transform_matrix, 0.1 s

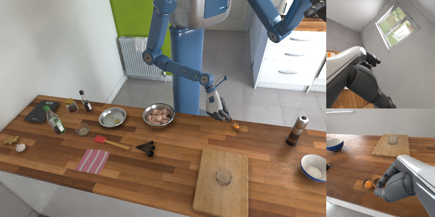R 548 -158 65, 39 44 -81, 68 -73 -7, 0, tips 21 56 177, 24 74 179, 9 62 101, -14 58 90, -30 56 81. L 788 27 698, 37 -91 -17, -89 -40 21, 136, tips 21 15 175, 30 -148 177, 6 -149 178, -18 -150 173, -40 -147 146. Camera 1198 -928 1064, -65 32 -68, 50 86 -7
right matrix: 0.623 0.675 0.394 0.548 0.515 -0.734 0.443 -0.158 0.588 -0.073 -0.805 0.065; gripper: 0.000; thumb: 0.021 0.056 0.177; index: 0.024 0.074 0.179; middle: 0.009 0.062 0.101; ring: -0.014 0.058 0.090; little: -0.030 0.056 0.081
left matrix: 0.260 -0.891 0.372 0.788 -0.069 -0.402 -0.913 0.027 0.963 0.211 -0.166 0.698; gripper: 0.136; thumb: 0.021 0.015 0.175; index: 0.030 -0.148 0.177; middle: 0.006 -0.149 0.178; ring: -0.018 -0.150 0.173; little: -0.040 -0.147 0.146

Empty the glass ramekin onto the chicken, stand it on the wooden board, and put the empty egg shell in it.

right matrix: 0.634 0.668 0.390 0.560 0.509 -0.740 0.440 -0.170 0.583 -0.080 -0.809 0.101; thumb: 0.022 0.060 0.176; index: 0.024 0.070 0.178; middle: 0.009 0.062 0.100; ring: -0.014 0.058 0.089; little: -0.030 0.056 0.080
left matrix: 0.259 -0.891 0.373 0.788 -0.070 -0.402 -0.913 0.027 0.963 0.210 -0.166 0.698
